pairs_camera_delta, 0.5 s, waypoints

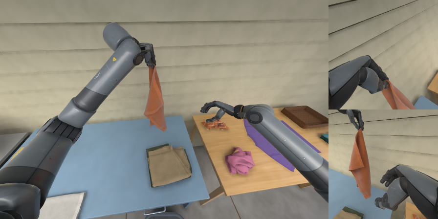R 225 31 587, -61 54 58, -24 -83 51, 44, tips 17 17 124, 26 77 125, 6 77 125, -15 77 121. L -58 -230 553, 26 44 86, -21 89 -39, 0, tips 15 -36 124, 24 -50 125, 6 -50 125, -13 -48 121. Base. Head 0 43. Camera 1687, 0 -73 -68

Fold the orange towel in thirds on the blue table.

R: position x=+0 y=-1 z=+0 grip=-1 thumb thumb_x=+0 thumb_y=+0 thumb_z=+0 index index_x=+0 index_y=+0 index_z=+0 middle middle_x=+0 middle_y=+0 middle_z=+0 ring ring_x=+0 ring_y=+0 ring_z=+0 | L: position x=+0 y=-1 z=+0 thumb thumb_x=+5 thumb_y=-32 thumb_z=-14 index index_x=-2 index_y=+19 index_z=-8 middle middle_x=+0 middle_y=+10 middle_z=-5 ring ring_x=+0 ring_y=+0 ring_z=+0 | base forward=+0 left=+0 turn_left=+0.0
